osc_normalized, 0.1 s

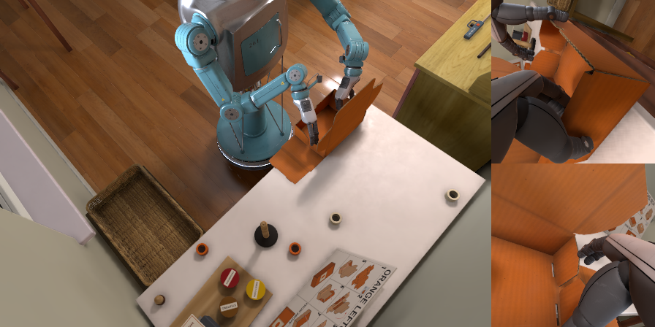R 464 -89 864, 13 -7 -99, 83 -54 15, 96, tips 16 -24 117, 21 116 118, 4 117 119. L 509 96 846, 45 5 -89, -2 100 4, 29, tips 15 -25 124, 21 -69 125, 4 -69 125. Base. Camera 863 -658 2021, -37 23 -90, 70 71 -11

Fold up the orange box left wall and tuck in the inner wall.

[0.000, 0.000, 0.000, 0.000, 0.000, 0.000, -1.00, 0.000, 0.000, 0.000, 0.000, 0.000, 0.000, 0.000, 0.000, 0.000, 0.011, 0.000, -0.013, 0.005, -0.032, 0.005, 0.34, 0.000, 0.000, 0.000, 0.000, -0.011, -0.001, 0.000, 0.000, 0.000, 0.000, 0.000, 0.000]
